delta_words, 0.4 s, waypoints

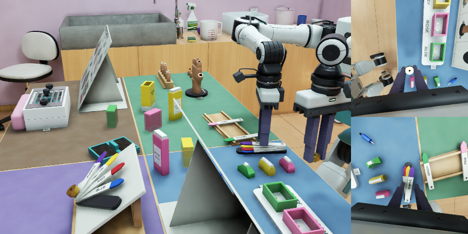R 257 480 944, 1 100 0, 10 0 99, 34. L 335 430 754, 0 100 0, -94 0 -35, 25. Base. Camera 1342, 0 40 92, 100 1 0

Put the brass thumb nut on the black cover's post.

R left 27 up 24 near 3 tipnear 1 ccw 2 tipright 9 L left 7 down 2 away 69 tipaway 1 cw 5 close 25 B500500500
